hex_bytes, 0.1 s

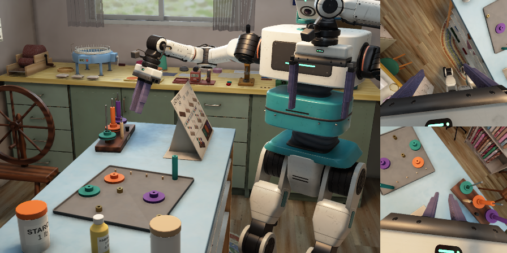R -202 481 1624, -30 93 -22, -59 0 81, 32. L 330 319 1093, 0 100 0, -81 0 59, 128. Base. Camera 1419, 0 32 95, 100 -1 0

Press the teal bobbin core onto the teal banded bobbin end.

8266CF8458427FF762BFF800800800800800800000800800800
